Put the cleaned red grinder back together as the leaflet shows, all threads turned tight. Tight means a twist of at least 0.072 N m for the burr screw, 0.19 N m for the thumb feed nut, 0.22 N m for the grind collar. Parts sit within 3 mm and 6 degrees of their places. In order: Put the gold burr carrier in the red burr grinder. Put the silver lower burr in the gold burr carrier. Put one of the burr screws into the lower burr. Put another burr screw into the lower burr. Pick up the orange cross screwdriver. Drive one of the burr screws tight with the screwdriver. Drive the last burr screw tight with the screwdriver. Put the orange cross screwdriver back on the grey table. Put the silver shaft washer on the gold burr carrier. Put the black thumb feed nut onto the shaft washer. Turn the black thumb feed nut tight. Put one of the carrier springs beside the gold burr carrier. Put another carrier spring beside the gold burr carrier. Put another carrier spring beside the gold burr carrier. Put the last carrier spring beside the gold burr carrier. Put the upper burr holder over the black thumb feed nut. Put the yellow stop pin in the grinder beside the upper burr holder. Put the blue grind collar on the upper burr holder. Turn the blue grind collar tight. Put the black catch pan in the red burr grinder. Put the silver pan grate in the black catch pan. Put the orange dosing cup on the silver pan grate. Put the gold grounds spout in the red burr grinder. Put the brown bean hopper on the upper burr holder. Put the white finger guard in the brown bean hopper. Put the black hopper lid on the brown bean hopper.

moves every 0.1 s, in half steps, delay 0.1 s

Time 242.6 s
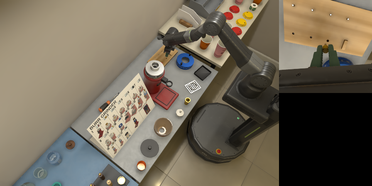C562 R563841517500600501533500594013e610714471

R478410432499480498500
R477410431499480498500
R475412432500480500500
R476412433500478500500
R477414431500478500500
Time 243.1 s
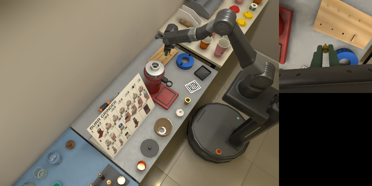C562 R557818499500600501515499599013e616699456

R476414429498478501500
R475418427498478501500
R473422424499478498500
R472438417499480498500
R473460419500482500500
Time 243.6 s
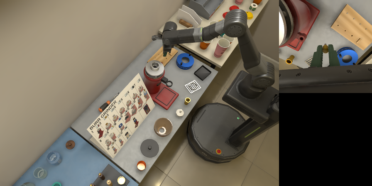C562 R549795477500600501493499600013e622690443

R482496444500486500500
R493522474500492500500
R499522494
hold
R504498500
